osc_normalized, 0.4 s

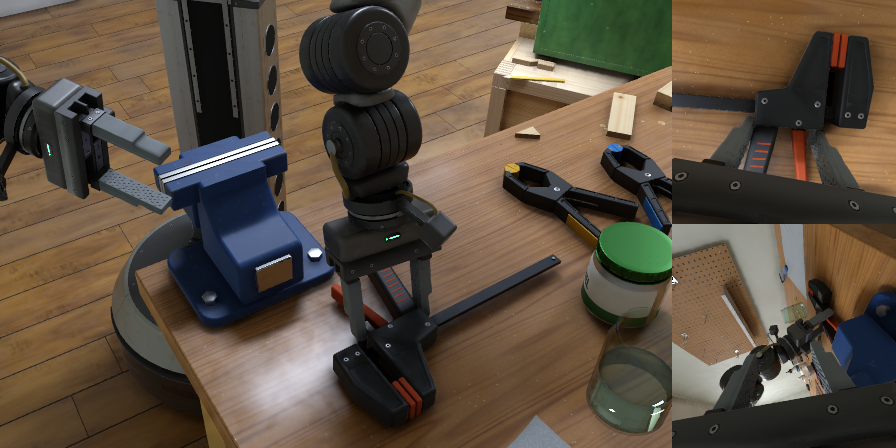R 658 245 176, 18 97 -19, -10 -18 -98, 60. L 642 483 20, 21 17 -96, 62 -78 0, 66. Camera 1180 551 620, -73 -17 -66, -23 97 0

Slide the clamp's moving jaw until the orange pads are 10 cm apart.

[0.019, 0.020, -0.025, 0.073, -0.017, -0.017, -0.10, -0.026, -0.115, 0.383, -0.004, 0.012, -0.079, -0.01]
